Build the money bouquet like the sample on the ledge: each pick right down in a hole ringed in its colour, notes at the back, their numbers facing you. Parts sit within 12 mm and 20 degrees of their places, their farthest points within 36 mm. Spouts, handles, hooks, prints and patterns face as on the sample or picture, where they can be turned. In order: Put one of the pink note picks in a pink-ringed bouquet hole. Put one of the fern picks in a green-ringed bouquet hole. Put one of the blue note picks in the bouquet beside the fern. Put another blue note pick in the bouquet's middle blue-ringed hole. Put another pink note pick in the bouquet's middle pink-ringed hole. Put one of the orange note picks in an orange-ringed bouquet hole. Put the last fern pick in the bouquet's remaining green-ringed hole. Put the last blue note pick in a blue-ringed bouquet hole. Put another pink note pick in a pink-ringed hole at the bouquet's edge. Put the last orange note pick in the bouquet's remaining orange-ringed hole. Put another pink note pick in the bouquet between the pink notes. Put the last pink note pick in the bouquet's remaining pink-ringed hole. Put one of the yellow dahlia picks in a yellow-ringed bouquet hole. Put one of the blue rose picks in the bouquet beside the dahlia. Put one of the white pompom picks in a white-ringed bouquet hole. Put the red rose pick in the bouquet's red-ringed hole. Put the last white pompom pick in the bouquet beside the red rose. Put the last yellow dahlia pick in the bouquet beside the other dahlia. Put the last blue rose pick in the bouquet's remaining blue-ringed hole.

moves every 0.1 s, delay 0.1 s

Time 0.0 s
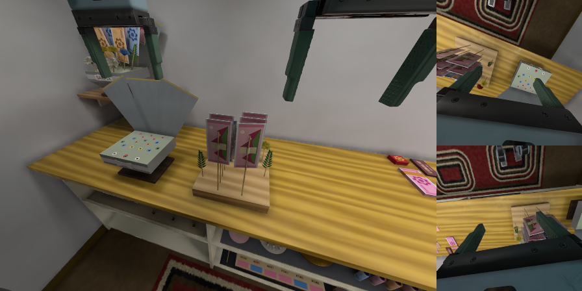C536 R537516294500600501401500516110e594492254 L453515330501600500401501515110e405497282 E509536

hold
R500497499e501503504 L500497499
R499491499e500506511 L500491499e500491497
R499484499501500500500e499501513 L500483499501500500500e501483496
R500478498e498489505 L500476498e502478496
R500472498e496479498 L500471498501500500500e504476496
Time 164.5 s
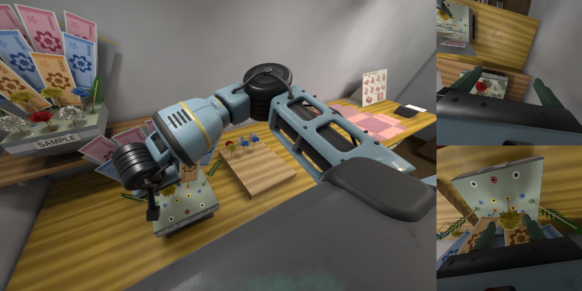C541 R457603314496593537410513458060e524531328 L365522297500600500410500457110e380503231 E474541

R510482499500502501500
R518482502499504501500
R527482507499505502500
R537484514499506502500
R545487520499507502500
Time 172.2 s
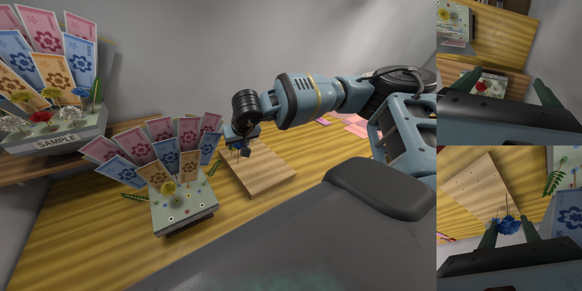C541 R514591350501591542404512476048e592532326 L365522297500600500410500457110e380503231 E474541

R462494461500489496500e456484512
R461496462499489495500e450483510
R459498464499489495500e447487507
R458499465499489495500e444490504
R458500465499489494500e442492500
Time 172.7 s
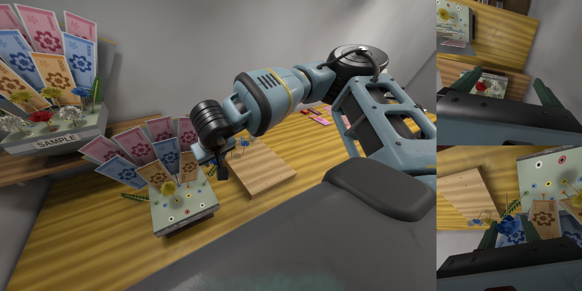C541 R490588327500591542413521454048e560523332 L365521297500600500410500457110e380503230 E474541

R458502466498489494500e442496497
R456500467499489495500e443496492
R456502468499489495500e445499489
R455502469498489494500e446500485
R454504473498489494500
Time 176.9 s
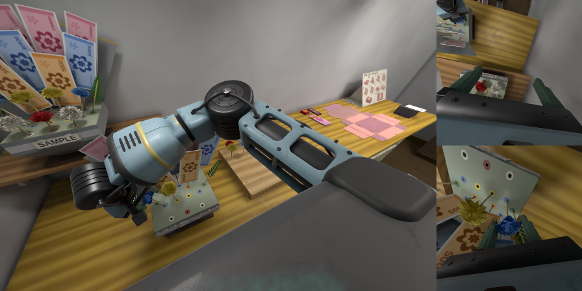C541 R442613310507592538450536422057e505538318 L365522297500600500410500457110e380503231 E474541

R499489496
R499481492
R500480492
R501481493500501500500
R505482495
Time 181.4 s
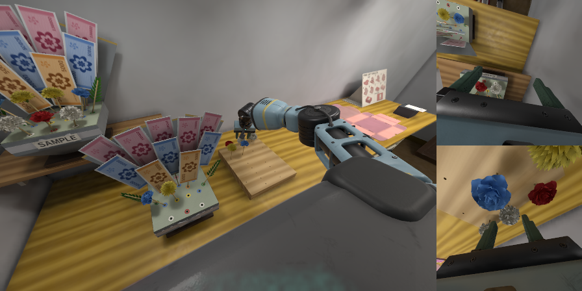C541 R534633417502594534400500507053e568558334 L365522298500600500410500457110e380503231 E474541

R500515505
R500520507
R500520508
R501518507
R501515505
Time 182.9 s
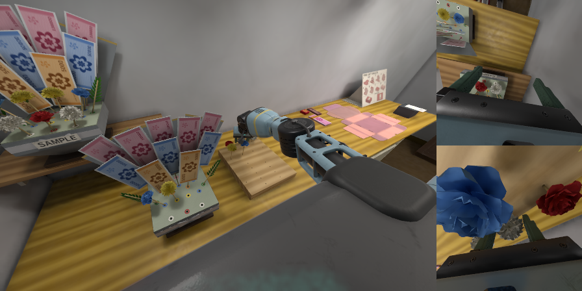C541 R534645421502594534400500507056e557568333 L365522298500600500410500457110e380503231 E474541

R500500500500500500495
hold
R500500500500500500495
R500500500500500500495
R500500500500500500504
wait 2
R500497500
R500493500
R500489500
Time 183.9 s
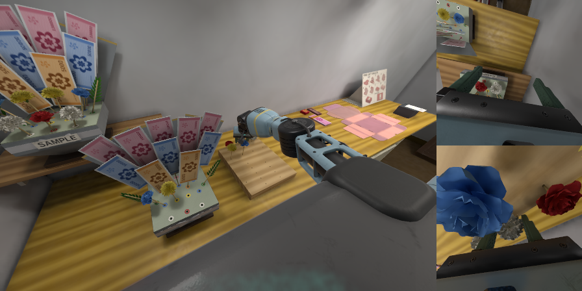C541 R534644421502594534400500507052e558566334 L365522298500600500410500457110e380503231 E474541

R500486501
R500483500
R500479500
R500476499
R498473497
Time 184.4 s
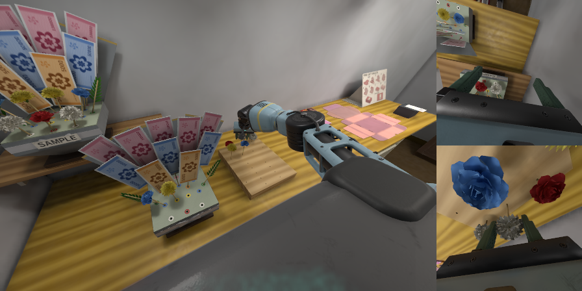C541 R534636421502594534400500507051e562561334 L365522298500600500410500457110e380503231 E474541

R495469491500498501500
R490465483501497501500e528472499
R487464474502496501500
R485464467501494501500
R486464462501493501500
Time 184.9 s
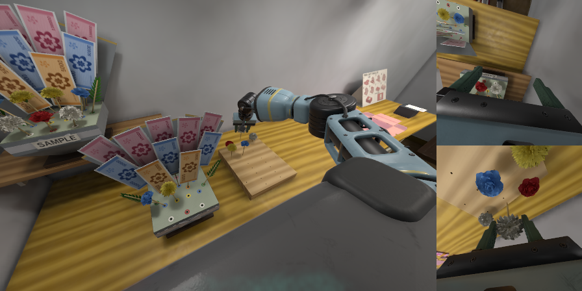C541 R530618413500593537400499503051e575548333 L365522297500600500410500457110e380503231 E474541

R488469457501494501500
R491475454501494500500
R492479452501493500500
R493482450501493499500
R493484449500494499500
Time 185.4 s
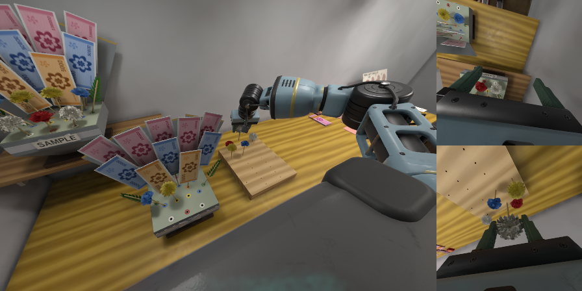C541 R524600387494591540401498489051e594539326 L365522297500600500410500457110e380503230 E474541

R491485449500494499500e512491492
R489487449500494498500
R486489449500495497500
R482491450500495497500
R477492452499495496500
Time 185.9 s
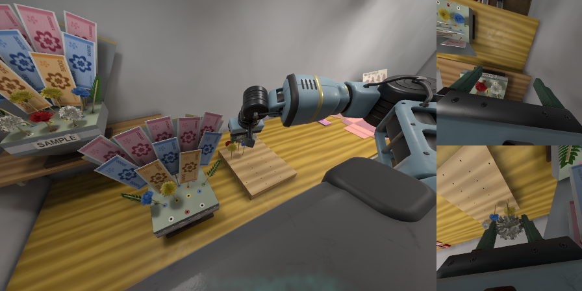C541 R518593359493591541402502479051e596534324 L365522297500600500410500457110e380503230 E474541

R472493455499496495500e469486513
R467495458500496495500e458484515
R464497460500496496500e451484514
R462501462500497496500
R460502464500497496500
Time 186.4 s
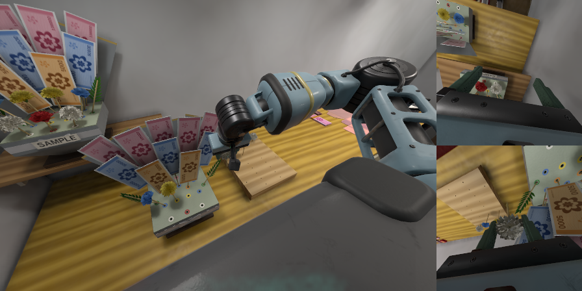C541 R503590337497591541405509472051e579528330 L365522297500600500410500457110e380503230 E474541

R459504465500496495500
R459505466501496495500
R458507467501497496500e436496494
R458507468500497496500
R458508468500497496500
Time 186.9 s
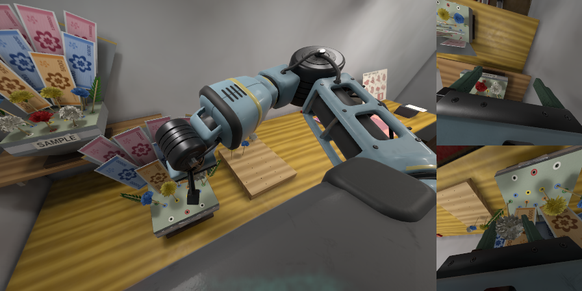C541 R478593316503591542408519466051e537524330 L365522297500600500410500457110e380502230 E474541

R459511468501497496500
R460513472501497496500
R463516476500497496500
R471519482500497497500
R480520489500498498500
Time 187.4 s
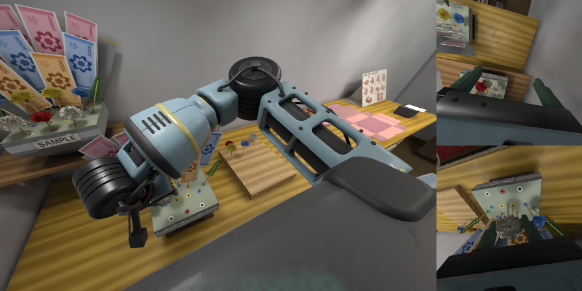C541 R456600301508590543412527461051e510531320 L365522297500600500410500457110e380503231 E474541

R490519495
R497516499500499500500
R499509500
hold
hold
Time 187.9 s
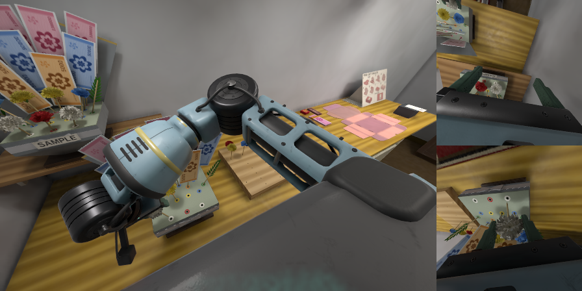C541 R452608299509590543413528459051e506535318 L365522297500600500410500457110e380503231 E474541

hold
R501505501
R502509501
R503510501
R503509501
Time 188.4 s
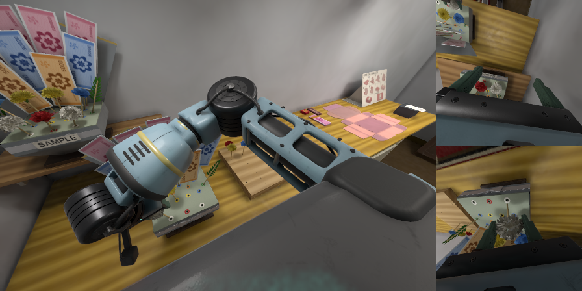C541 R453611299509590543413528459051e506536318 L365522297500600500410500457110e380503231 E474541

R502509501
R502510502
R503511502
R504512502
R504514502
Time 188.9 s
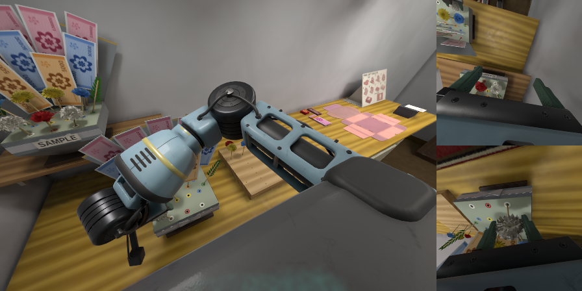C541 R454615300508590543413527459051e506539319 L365522298500600500410500457110e380503231 E474541

R504515502
R505516502
R505515502
R503511502
hold
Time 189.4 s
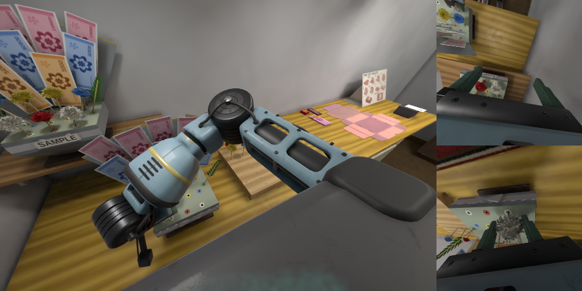C541 R455622300508590543413527459052e507543320 L365522298500600500410500457110e380503231 E474541

hold
hold
R502503501500500499510
R501500500500500499505
R500492496
R498482492
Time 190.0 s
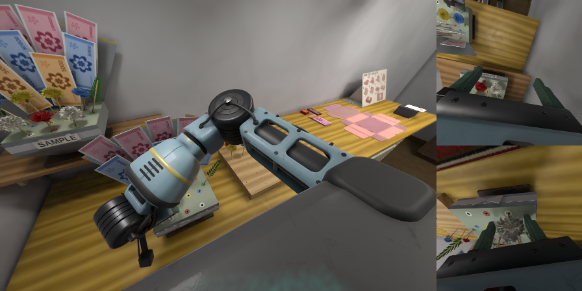C541 R456622300509590542413528459056e507542319 L365522297500600500410500457110e380503231 E474541

R499479491
R501480492
R503482495
R506482498499500501500
R512481501498500502500
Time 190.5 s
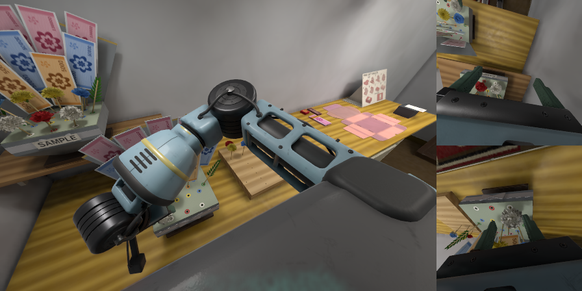C541 R456611296508590543413527459056e508536320 L365522297500600500410500457110e380503231 E474541

R517481505497500502500
R526485512497500502500
R534489520496501502500
R539495526496501502500
R541500530496500502500
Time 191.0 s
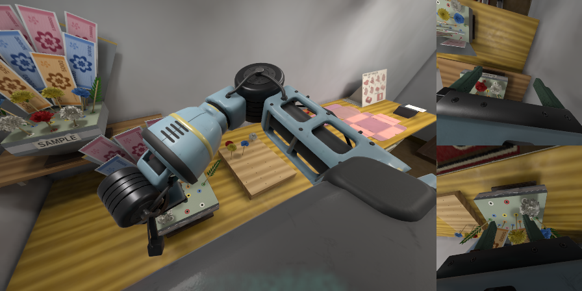C541 R468603301505592538412522458056e522531327 L365522297500600500410500457110e380503231 E474541

R542503531496500502500
R541505532496501502500e561502510
R541507533496501501500e561503505
R541508533496500501500e562506500
R540508533497500502500
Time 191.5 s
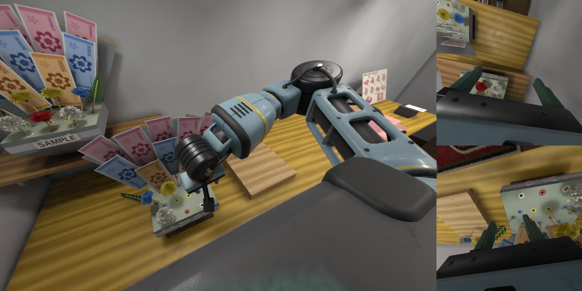C541 R493605321501595530411515457056e563533334 L365522297500600500410500457110e380503231 E474541

R540508533497501503500
R539509535497501503500
R537508537498501503500
R533506540498502503500
R528506543498503504500
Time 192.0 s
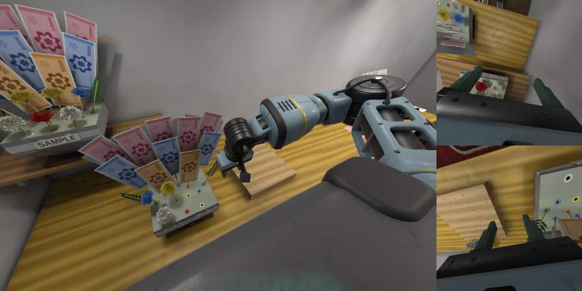C541 R514610340496597525410508458056e593539326 L365522297500600500410500457110e380503231 E474541

R521505547498504504500e519504490
R515504550498504504500e507501496
R509503552498505504500
R504504552498505504500
R500503554498505504500
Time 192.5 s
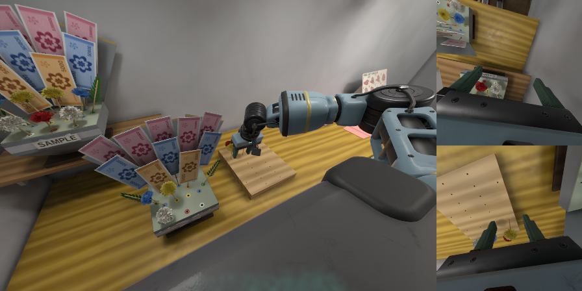C541 R524612367491597521406498465056e596541325 L365522297500600500410500457110e380503231 E474541

R496504553498505503500
R490506551499506501500
R485509548499506499500
R482515542499505498500e450509516
R482520536500504497500
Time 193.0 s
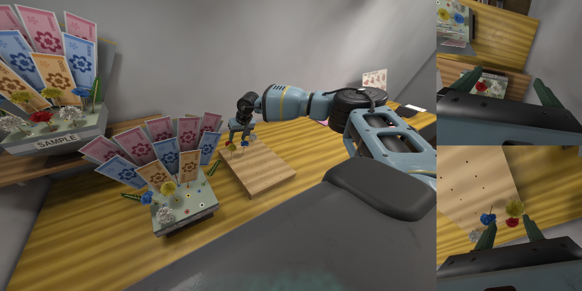C541 R520615393489598518404494474056e581545332 L365522297500600500410500457110e380503231 E474541

R487525529500504496500
R492528522500503496500
R497525516500502497500
R500519511
R501510506
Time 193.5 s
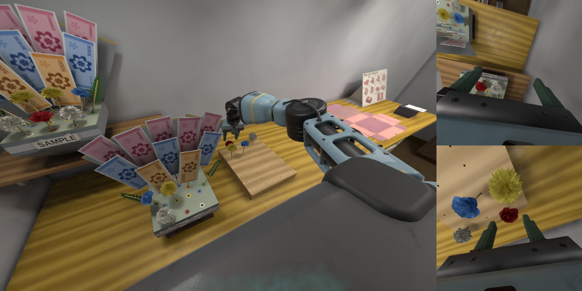C541 R515629407496599516402499480056e557555335 L365522297500600500410500457110e380503230 E474541

hold
hold
hold
R500507501500501500509
R499513502
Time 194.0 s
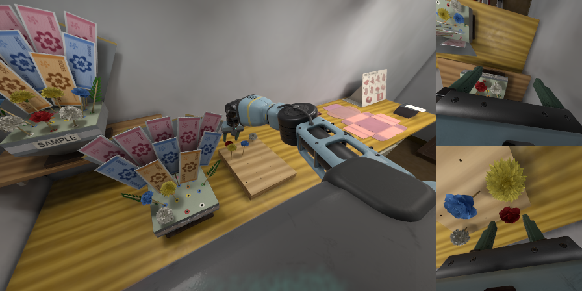C541 R516632409496599516402500481058e553558335 L365522297500600500410500457110e380503231 E474541

R498519503
R499520504
R499519503
R499515503
R500508501
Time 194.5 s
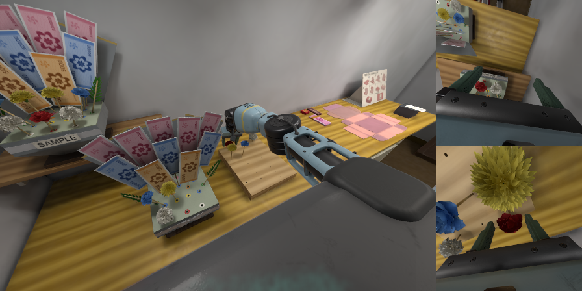C541 R515642410496599516402499481065e543566333 L365522297500600500410500457110e380503231 E474541

R500503500
hold
hold
R501500500500500500495
hold
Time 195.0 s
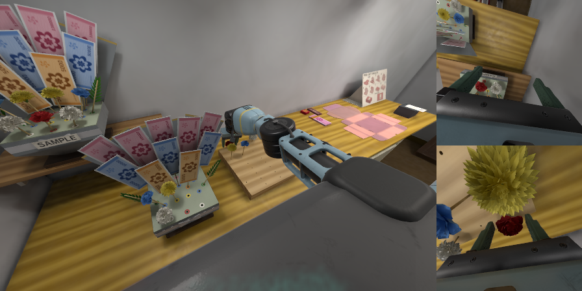C541 R515643410496599516402499481065e543567332 L365522297500600500410500457110e380503231 E474541

R500500500500500500495
R499500500500500500495
R500500500500500500495
R500500500500500500495
R500500500500500500495
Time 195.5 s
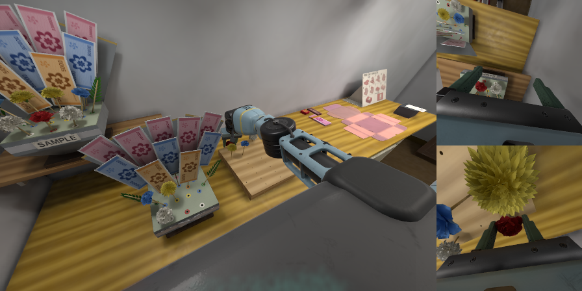C541 R515643410496599516402499481051e543567332 L365522297500600500410500457110e380503231 E474541

R500500500500500500495
hold
R500500500500500500495
R500500500500500500504
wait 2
R500497500
R500493501
R500490501
R501487500
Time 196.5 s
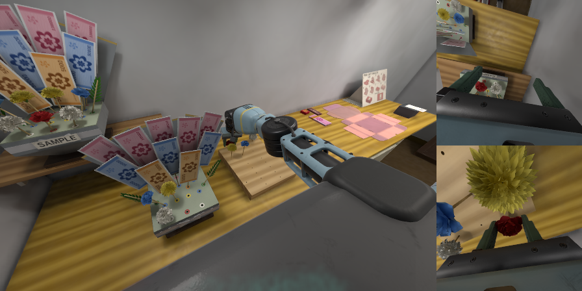C541 R515641411496599516402499481051e544565333 L365522297500600500410500457110e380503231 E474541

R501484500
R500480500
R500475499500499500500
R501469498
R503462493501496500500
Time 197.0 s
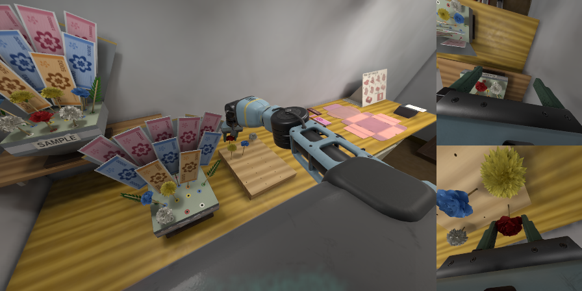C541 R515630410496599516402500480051e553556335 L365522297500600500410500457110e380503231 E474541

R504457488501493501500
R505456483501491502500
R505458478501489502500
R505465474500488501500e535476493
R504472471500488501500
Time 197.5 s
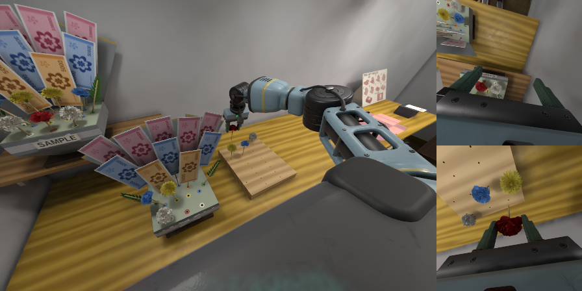C541 R517608403492598519406499467051e570543334 L365522297500600500410500457110e380503231 E474541

R503478465500488501500
R502481458499487501500
R499487452499487501500
R497491449499486500500
R494494448499486500500
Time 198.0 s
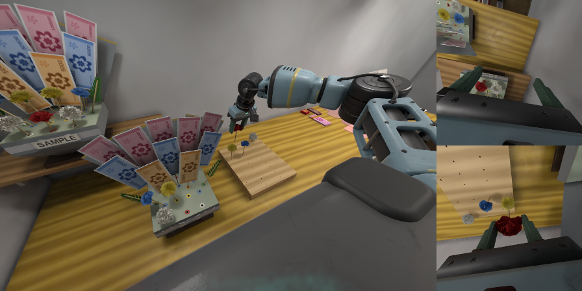C541 R519596383486597517416498446051e588536328 L365522297500600500410500457110e380503230 E474541

R490495449499487500500e514495492
R487497449499488499500e508494495
R485497449500488499500e501496498
R482498450500489499500e496495501
R478498453499489499500
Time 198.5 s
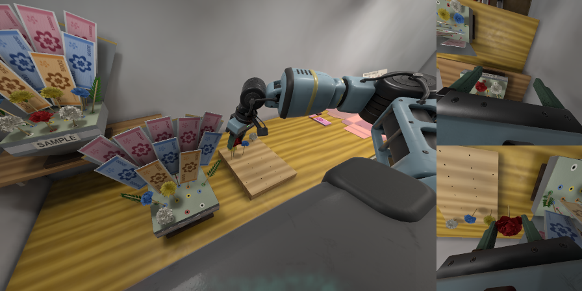C541 R512593352483598514433499426051e595533324 L365522297500600500410500457110e380503230 E474541

R474501454499489499500
R469500456500488499500
R466501460500488499500
R464503462499489499500e461492512
R462505464499489500500e455491510
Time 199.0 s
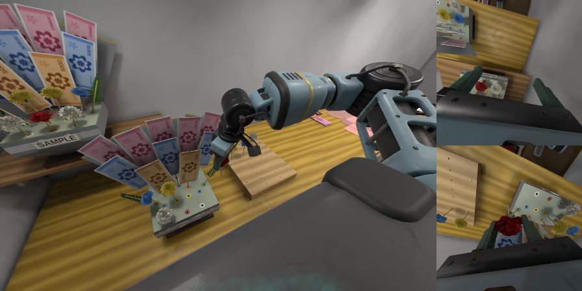C541 R496593328483598511451501413051e579530330 L365522297500600500410500457110e380503230 E474541

R461507466500489500500
R461510469500489499500
R462512472499490499500
R469515477499492500500
R477516483500494500500
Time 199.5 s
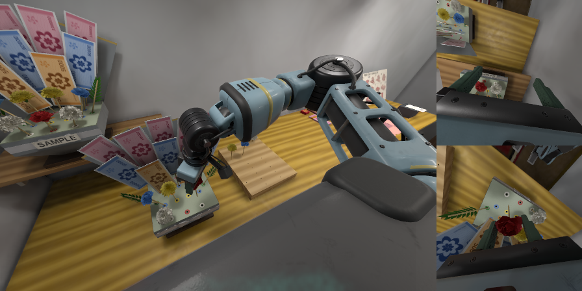C541 R477598312483598507467501405051e557529333 L365522297500600500410500457110e380503231 E474541

R487516490500496500500e481506500
R494516495e490505500
R498510498
hold
hold
